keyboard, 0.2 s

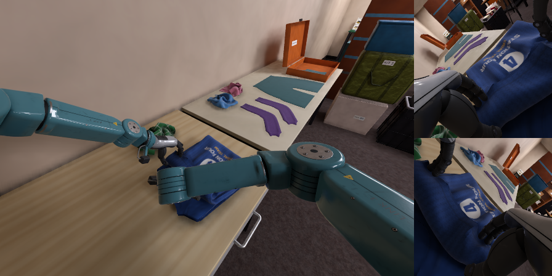R -12 475 296, 7 100 6, 55 -8 83, 50, tips 15 15 125, 21 79 126, 4 80 125. L -139 475 437, 7 100 6, -74 9 -66, 50, tips 15 -15 125, 21 -80 126, 4 -79 125. Base. Head 0 40. Camera 1343, 0 64 77, 100 0 0

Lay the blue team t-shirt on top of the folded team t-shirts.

R> r3 s1 k1 j1 L> r3 k1 j1
